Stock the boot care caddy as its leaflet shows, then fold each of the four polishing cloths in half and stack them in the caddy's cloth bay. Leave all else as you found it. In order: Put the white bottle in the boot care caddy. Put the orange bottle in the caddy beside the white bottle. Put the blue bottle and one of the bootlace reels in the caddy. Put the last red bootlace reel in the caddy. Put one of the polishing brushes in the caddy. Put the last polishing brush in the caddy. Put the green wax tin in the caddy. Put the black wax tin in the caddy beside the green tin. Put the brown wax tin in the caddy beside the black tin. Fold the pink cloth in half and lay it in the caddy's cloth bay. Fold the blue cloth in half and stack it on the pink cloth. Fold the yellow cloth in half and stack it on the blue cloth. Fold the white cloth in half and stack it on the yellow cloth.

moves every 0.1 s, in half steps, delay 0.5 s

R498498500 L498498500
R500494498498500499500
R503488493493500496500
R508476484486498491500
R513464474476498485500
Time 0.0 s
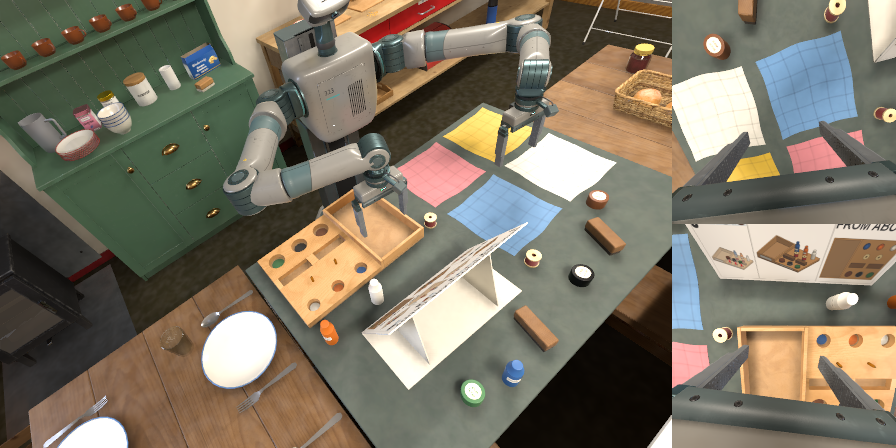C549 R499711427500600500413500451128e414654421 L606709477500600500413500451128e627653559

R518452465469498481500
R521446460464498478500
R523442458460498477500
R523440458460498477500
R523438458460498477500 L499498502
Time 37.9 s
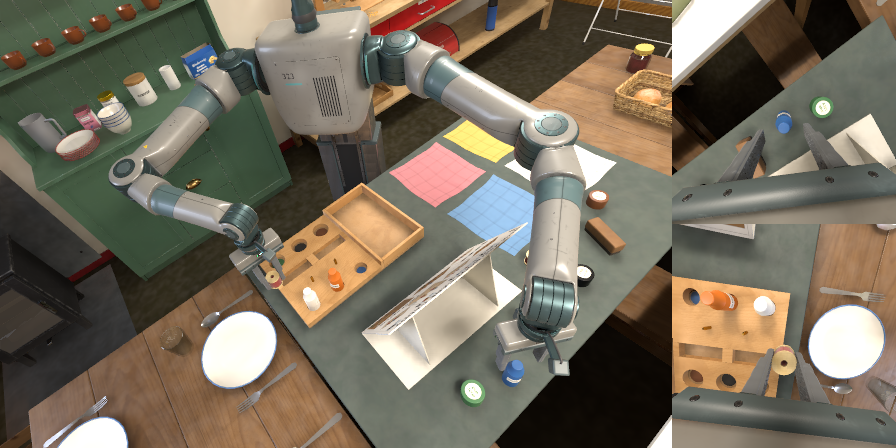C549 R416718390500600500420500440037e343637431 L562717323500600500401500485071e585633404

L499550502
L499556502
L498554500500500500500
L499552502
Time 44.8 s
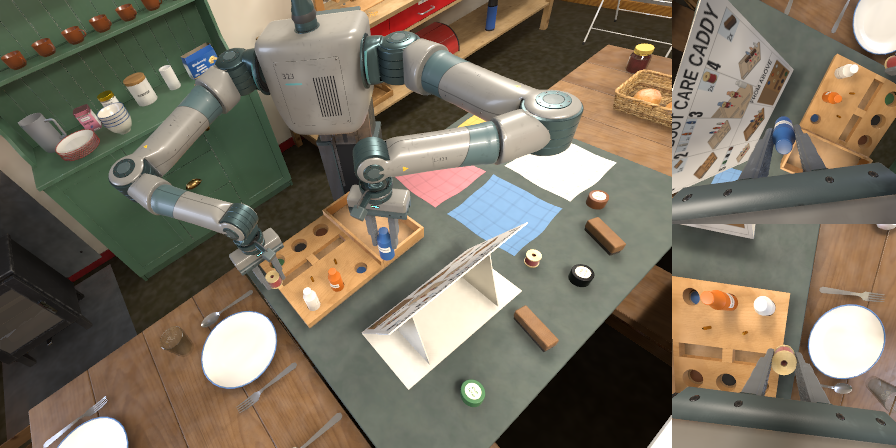C549 R416718390500600500420500440037e343637431 L495689391500600500407500536037e580621399

R500498502 L457590545
L467588534e460562495
L479582523e476554502
L489570515e487544505
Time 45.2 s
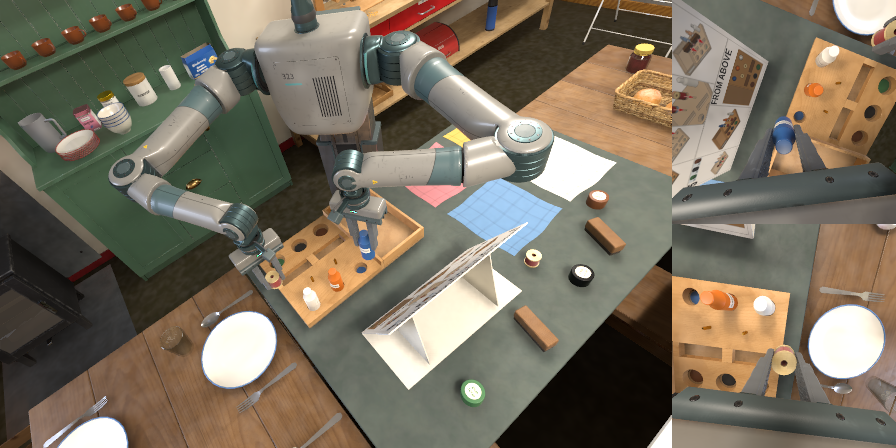C549 R416718390500600500420500440037e343637431 L483703402500600500410500543037e567631393

L496552507
L500534502
L500516500
hold
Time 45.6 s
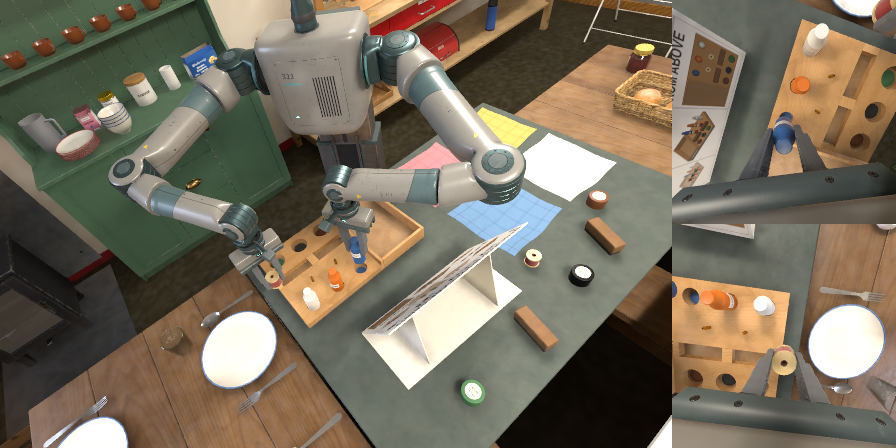C549 R416718390500600500420500440037e343637431 L476720409500600500410500544037e558642392

hold
hold
hold
hold
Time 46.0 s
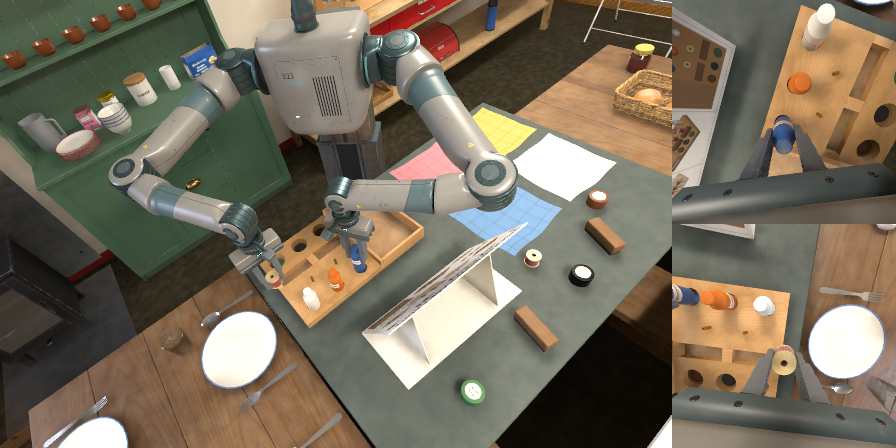C549 R416718390500600500420500440037e343637431 L476726409500600500410500544037e558647393

L500498502
L502500501
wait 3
L501498504
L501502504
L501508504
L500514502
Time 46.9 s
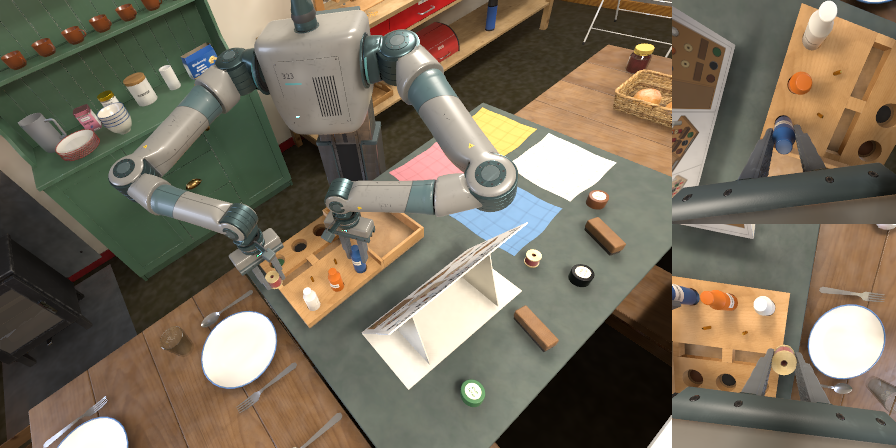C549 R416718390500600500420500440037e343637431 L476727409500600500410500544037e558647393

L500520502
L500524502
L501524504
L500520502
hold
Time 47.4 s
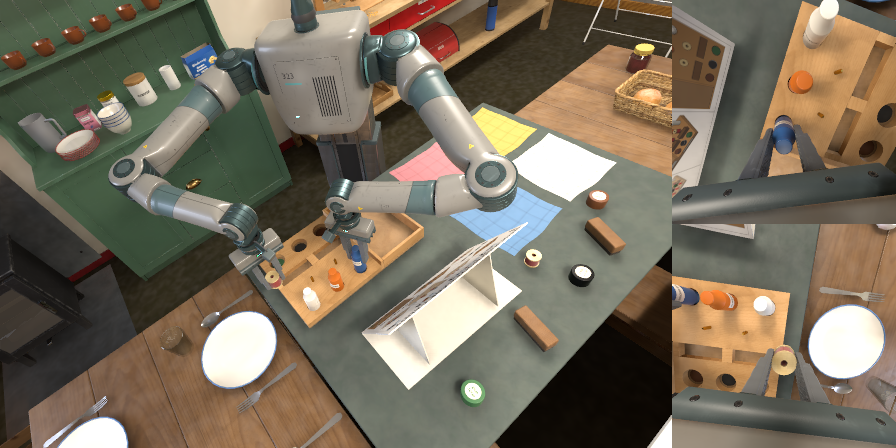C549 R416718390500600500420500440037e343637431 L476728410500600500410500544037e558648393

hold
hold
hold
L499500502500500500525
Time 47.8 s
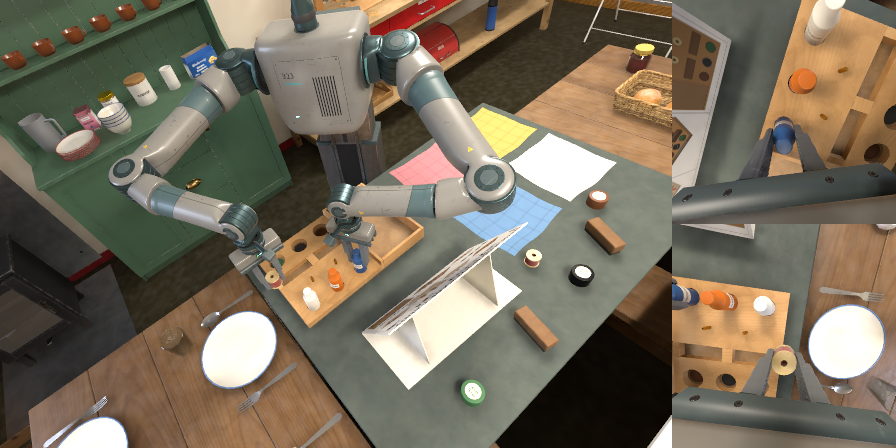C549 R416718390500600500420500440037e343637431 L476733410500600500410500544037e558651394

hold
hold
hold
hold
hold
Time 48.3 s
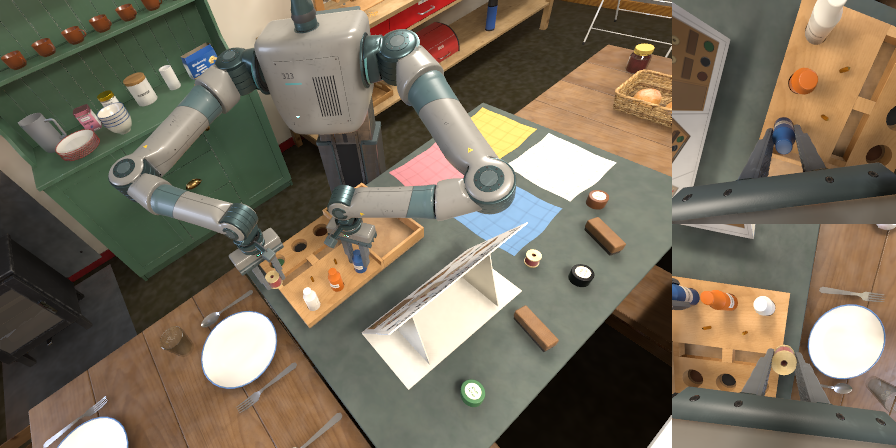C549 R416718390500600500420500440037e343637431 L476733410500600500410500544052e558651394

L500486502
L500470502
L502442501
L504422501
L517412504500502500500e519442492
L534416506500504500500e539440499
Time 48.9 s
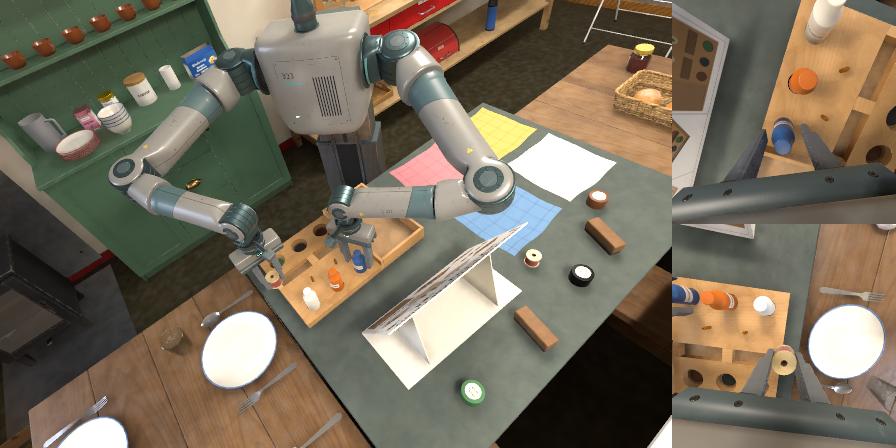C549 R416718390500600500420500440037e343637431 L476733410500600500410500544062e558651394

L568434509500506500500e568444517
L595452511500508500500
L616468514500510500500
L625476516500510500500
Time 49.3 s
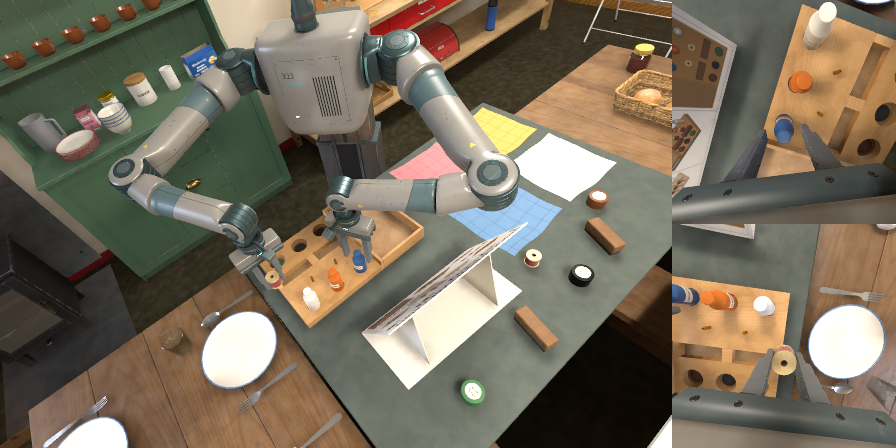C549 R416718390500600500420500440037e343637431 L478720410500600500410500544062e559644393

R505498505 L629480517502510500500
R510502506 L629480515501510498500
R522506513 L629480515501510498500
R531510519 L629480515500510498500
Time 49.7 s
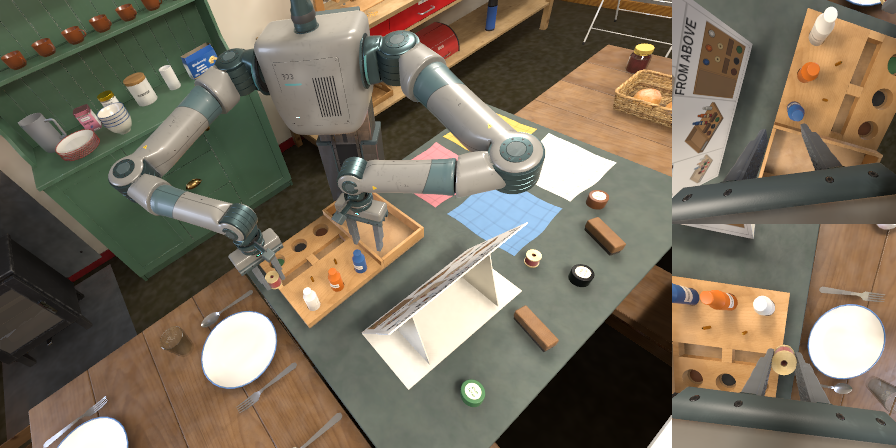C549 R416718390500600500420500440037e343637431 L491712411499600500412500548062e574636398

R543512527 L629480515500510500500
R552514531 L629478515500510500500
R560516535 L629478515500510500500
R559516533 L627478516500510498500
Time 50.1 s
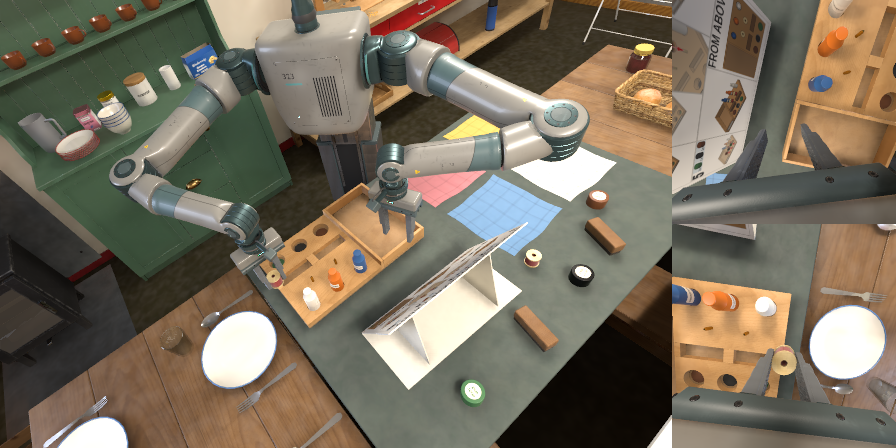C549 R418718391500600500420500440037e344638430 L513709413499600500415499553062e598631414

R555518532 L627480517500510498500
R550518529 L627480516500510498500
R541524525 L628484511500512498500
R531528519 L625488508500512498500e530484627
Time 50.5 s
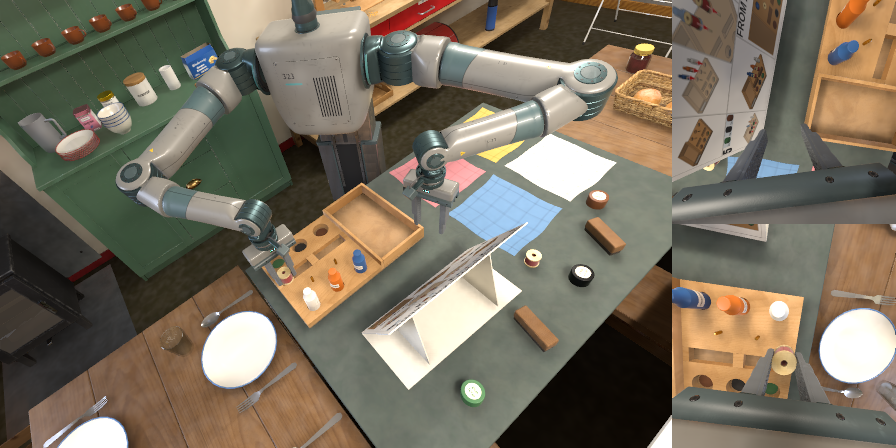C549 R426721396500600500420500440037e349640428 L536705415499600500419499558062e617626439

R517532512 L622504494500512498500e519490600
R510532508e506516501 L615518481500512498500e511498573
R503526505e512512499 L611534466500514498500
R503518503e508510500 L607546457500514498500
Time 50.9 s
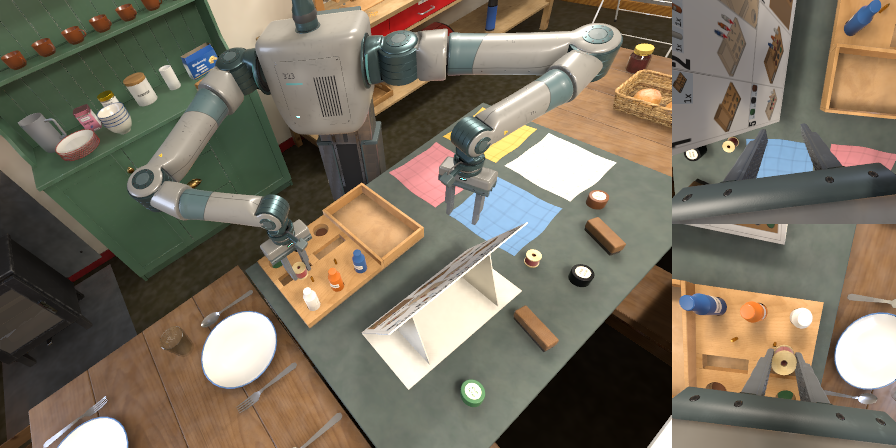C549 R436724400500600500420500440037e355644425 L558702418499600500423499563062e627621465

R500510502 L604554453500514498500
L598558454498514499500
L581564460498512499500
L560572465
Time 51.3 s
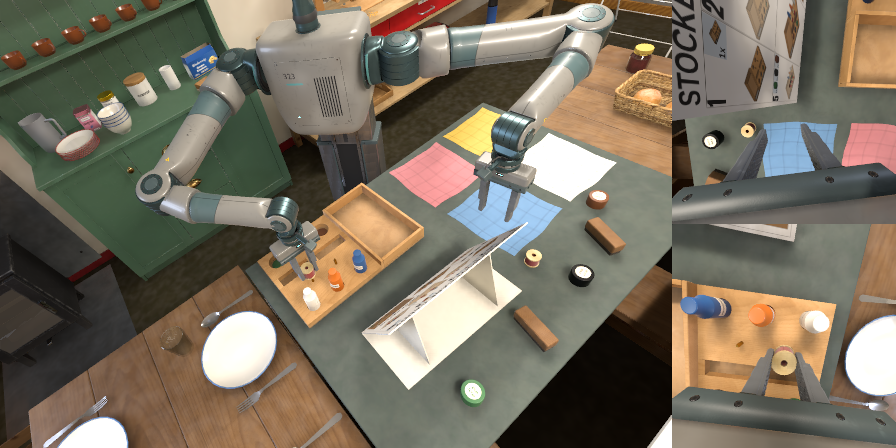C549 R438730402500600500420500440037e357647424 L578705415499600501428499569062e630620481

L535578475
L518578481
L506564488
L503546493
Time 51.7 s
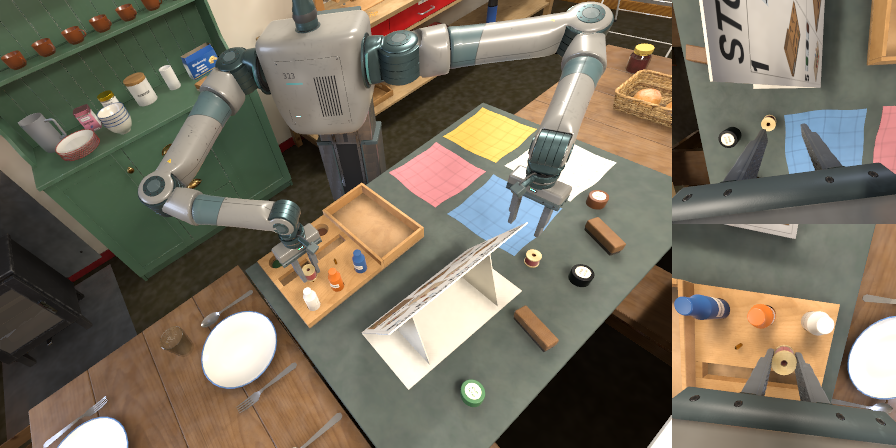C549 R439731402500600500420500440037e358648424 L596715407499600501434499575062e630620480

L500524498
hold
hold
hold
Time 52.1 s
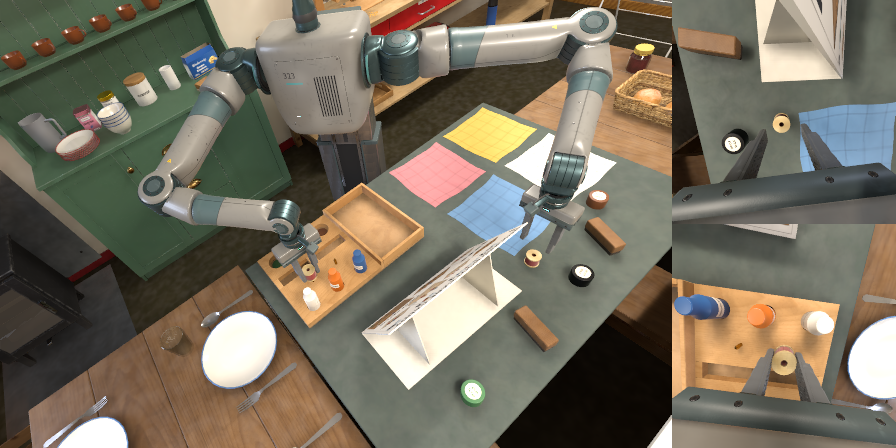C549 R439731402500600500420500440037e358648424 L601729403499600501435499576062e629621473

hold
hold
L498496500
L496496501
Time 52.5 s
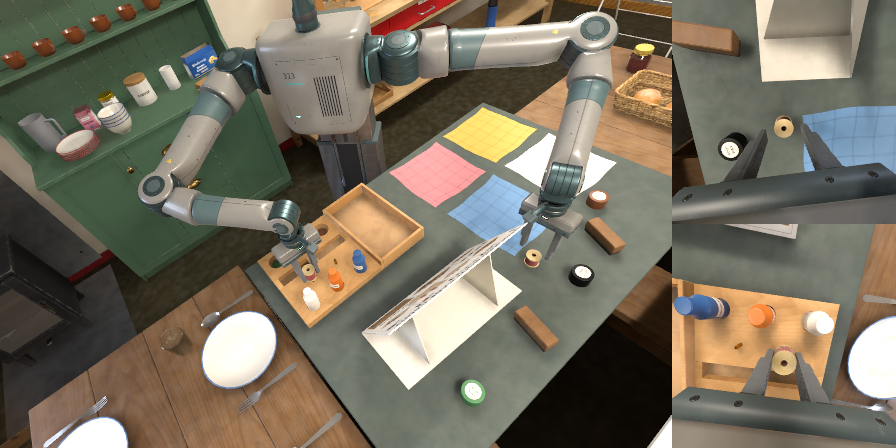C549 R439731402500600500420500440037e358648424 L601732402499600500435500576062e629621471

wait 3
R499500502 L499504502
R499502504 L499512502500502500497
R497508505 L500522502
R497512503 L500532502
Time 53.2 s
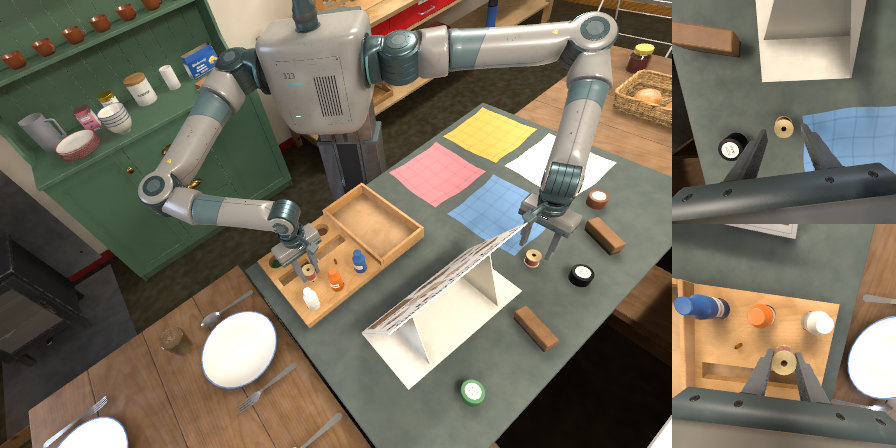C549 R439731402500600500420500440037e358648424 L600732402500600500435500576062e628622471

R497518503 L500536502
R499524502 L501540504
R499528504 L501540504
R499526502 L501538504500498498497
R499520502500500500500 L500530502
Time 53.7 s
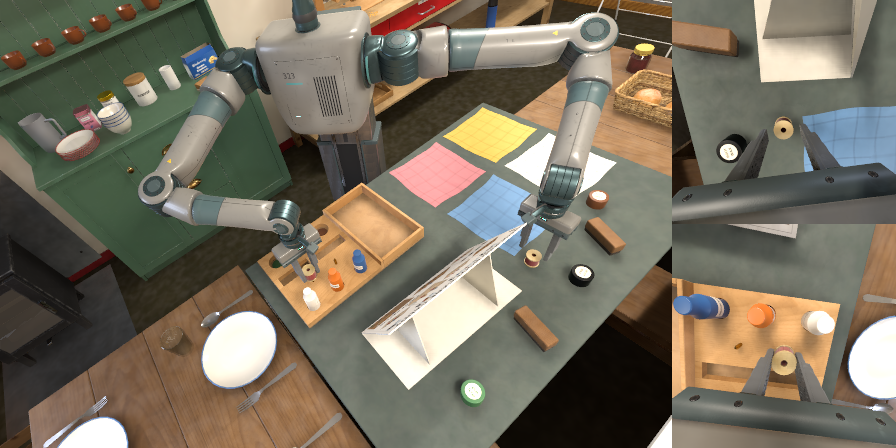C549 R438732402500600500420500440037e358649425 L601734402499600500435499576059e628622469

R498516500 L499522502
L499512502
hold
hold
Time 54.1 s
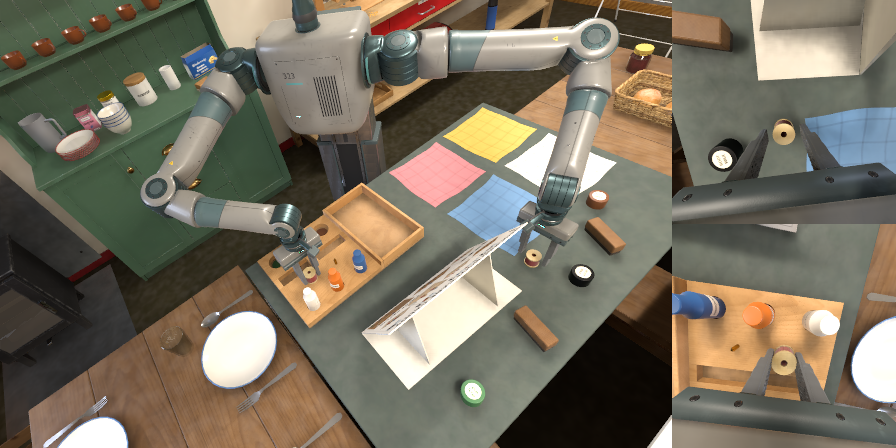C549 R438736402500600500420500440037e358652425 L601742402499600500435499576059e627624465

hold
hold
hold
R499502502500500500520 L499498502500500500497
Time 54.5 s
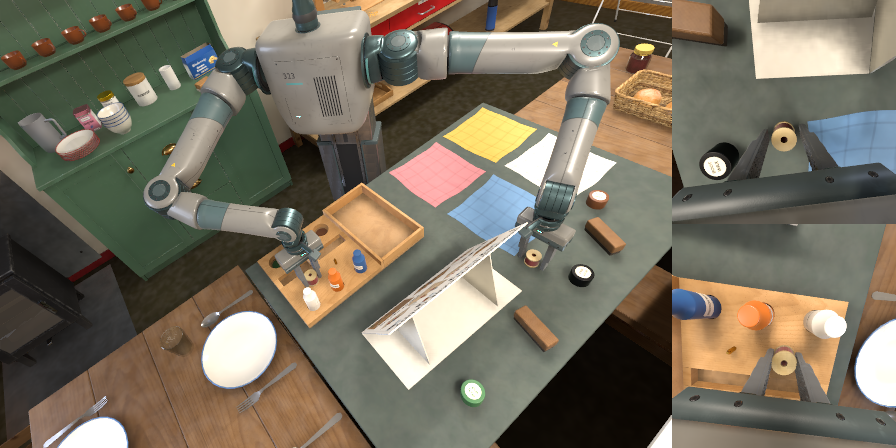C549 R438739402500600500420500440037e358653425 L601746403500600500435500576056e627624464

hold
hold
hold
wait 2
L500496502500500500497
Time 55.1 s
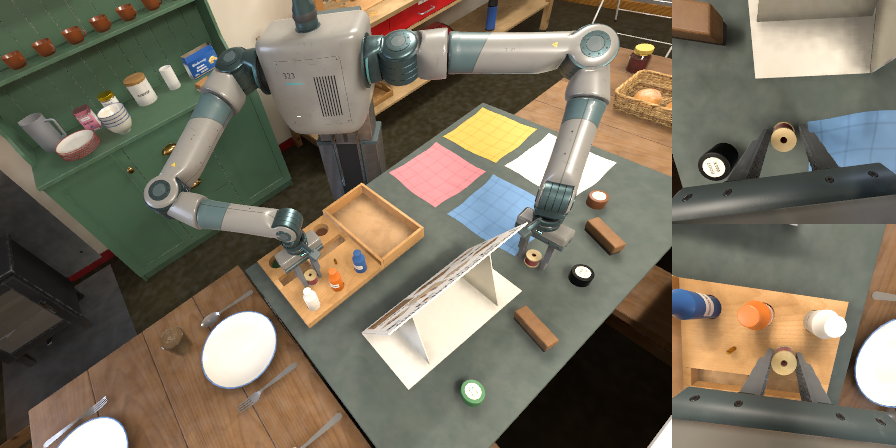C549 R438739402500600500420500440057e359653426 L601746403500600500435500576056e627625464

hold
L500496502500500500497
L499498502
L499498502498502500497
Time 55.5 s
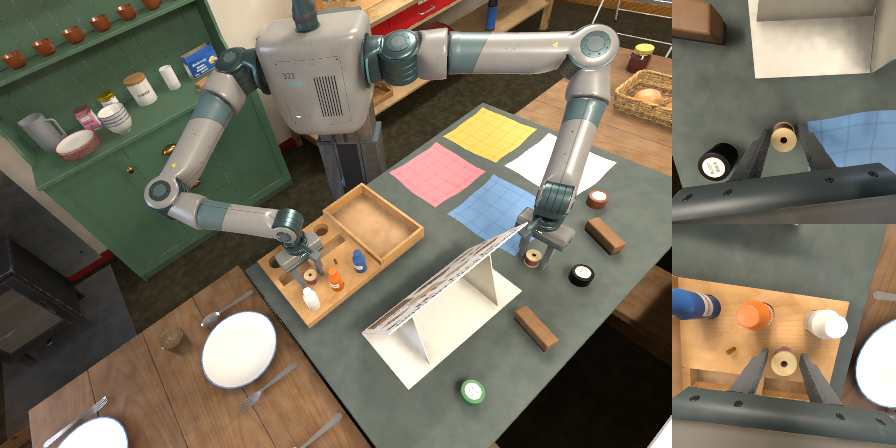C549 R438739402500600500420500440057e359653426 L601746403500600500435500576053e627624464

hold
L499498502500500500497
hold
L498498500500500500497
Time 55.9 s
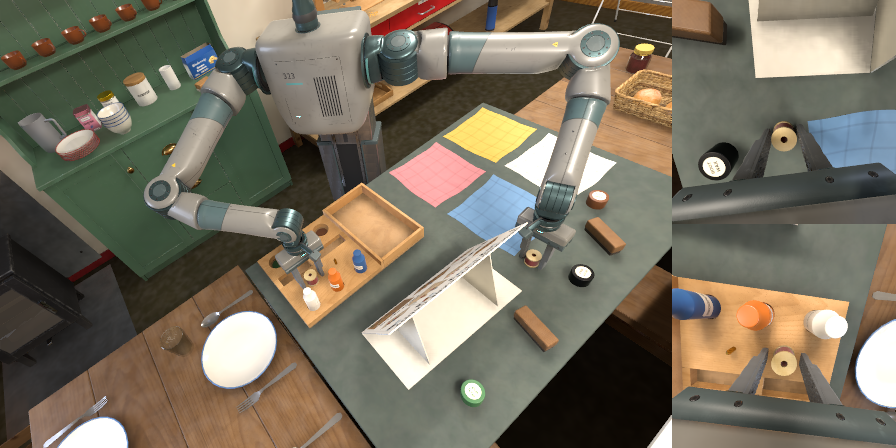C549 R438739402500600500420500440057e359653426 L601746403500600500435500576047e627624464

hold
L499498502500500500497
hold
L499496502500500500497
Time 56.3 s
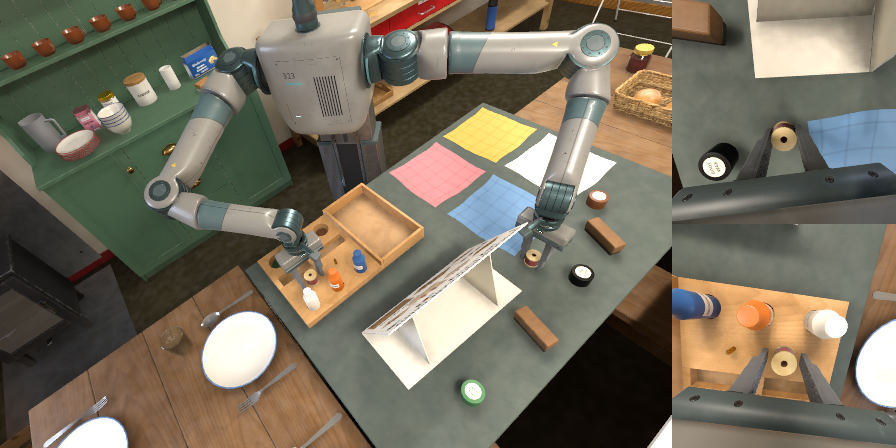C549 R438739402500600500420500440057e359653426 L601746403500600500435500576041e627624464

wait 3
R499486502 L499484504
R499472502 L500466508
R499444502 L499432513
R499422502 L498406517
R492404502500502500500 L489388523e513482565
